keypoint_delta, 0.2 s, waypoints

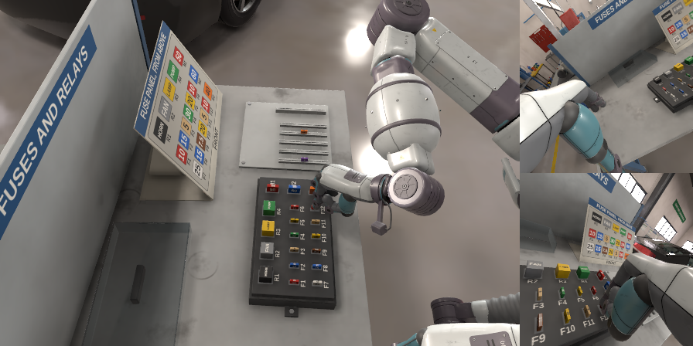R 153 829 584, -29 95 14, -69 -31 66, 0, tips 30 54 100, 26 59 153, 8 54 93. L 244 617 155, 0 100 0, 100 0 -4, 119, tips 22 14 152, 30 -130 154, 6 -130 154. Camera 905, 1 77 63, 100 -1 0

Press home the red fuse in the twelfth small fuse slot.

R501524500499500500499500500t501500501i500502500m500500500 L500500499501500501501500501
